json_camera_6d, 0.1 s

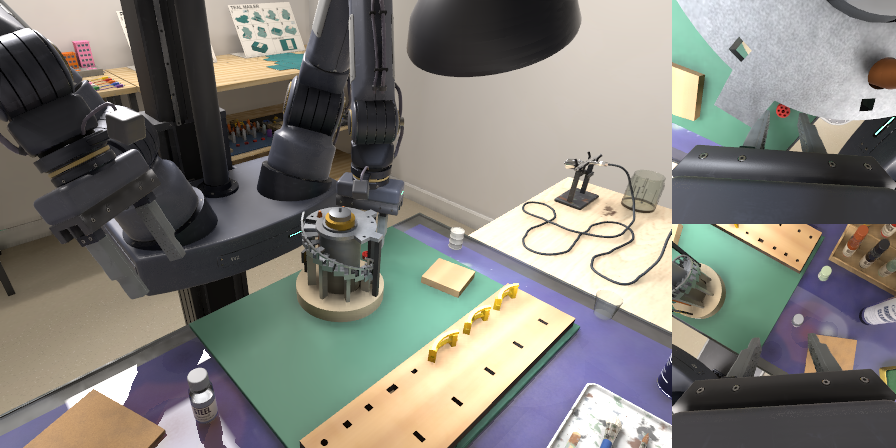R -203 48 487, 41 83 37, -26 49 -83, 61. L 59 29 814, 0 86 51, -94 -18 29, 37. Base. Camera 488, 0 -86 -51
{"right": {"position": [-0.203, 0.048, 0.487], "rotation": [0.875, -0.247, -0.416, -0.255, 0.495, -0.831], "gripper": 0.061}, "left": {"position": [0.059, 0.029, 0.814], "rotation": [-0.340, 0.478, -0.810, -0.940, -0.177, 0.290], "gripper": 0.037}, "base": [0.000, 0.000, 0.000]}

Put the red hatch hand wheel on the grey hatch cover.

{"right": {"position": [-0.203, 0.048, 0.487], "rotation": [0.875, -0.247, -0.416, -0.255, 0.495, -0.831], "gripper": 0.061}, "left": {"position": [0.060, 0.035, 0.817], "rotation": [-0.341, 0.477, -0.810, -0.940, -0.176, 0.292], "gripper": 0.037}, "base": [0.000, 0.000, 0.000]}
